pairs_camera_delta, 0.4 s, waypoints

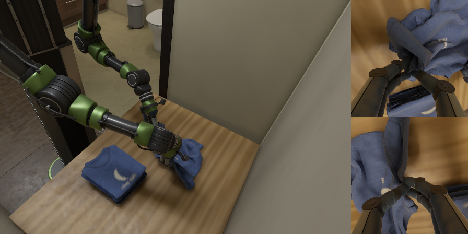R -26 189 938, -9 68 73, -63 53 -57, 0, tips 0 -8 144, 12 0 146, -12 2 146. L -106 52 1027, 5 82 58, 56 46 -69, 0, tips 0 8 146, 12 -4 147, -12 -4 147. Base. Camera 903, 9 -68 -73

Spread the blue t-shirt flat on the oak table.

R: position x=+5 y=-32 z=-34 rotation rx=+0.2 ry=+0.4 rz=+0.5 thumb thumb_x=+0 thumb_y=+32 thumb_z=-21 index index_x=+0 index_y=-26 index_z=-16 middle middle_x=+0 middle_y=-26 middle_z=-16 | L: position x=+5 y=-32 z=-34 rotation rx=+0.0 ry=+0.0 rz=+0.0 thumb thumb_x=+0 thumb_y=-35 thumb_z=-24 index index_x=+0 index_y=+28 index_z=-18 middle middle_x=+0 middle_y=+26 middle_z=-16
